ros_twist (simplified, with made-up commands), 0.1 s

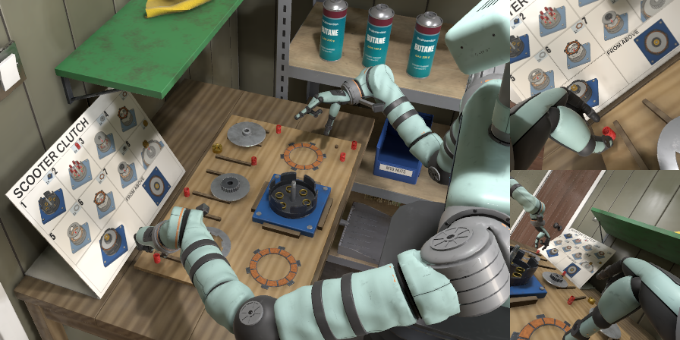R 426 -351 116, 36 54 -76, 72 35 60, 60, tips 13 -11 103, 13 88 104, 5 37 63. L 639 113 53, 6 -20 -98, -100 -2 -6, 15, tips 13 -20 105, 13 -58 105, 5 -37 63. Base. Camera 155 795 1043, 26 -69 -68, -94 -35 0

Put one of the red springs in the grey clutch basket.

right_twist: {linear: {x: 0.000, y: 0.000, z: 0.000}, angular: {x: 0.00, y: 0.00, z: 0.00}}
right_gripper: {position: 0.060}
right_thumb: {thumb_x: 0.000, thumb_y: 0.000, thumb_z: 0.000}
right_index: {index_x: 0.000, index_y: 0.000, index_z: 0.000}
right_middle: {middle_x: 0.000, middle_y: 0.000, middle_z: 0.000}
left_twist: {linear: {x: 0.005, y: -0.002, z: -0.044}, angular: {x: -0.04, y: -0.01, z: 0.00}}
left_gripper: {position: 0.010}
left_thumb: {thumb_x: -0.001, thumb_y: -0.030, thumb_z: 0.000}
left_index: {index_x: 0.001, index_y: 0.021, index_z: 0.000}
left_middle: {middle_x: 0.000, middle_y: 0.000, middle_z: 0.000}
cmd_vel: {linear: {x: 0.000, y: 0.000}, angular: {z: 0.00}}
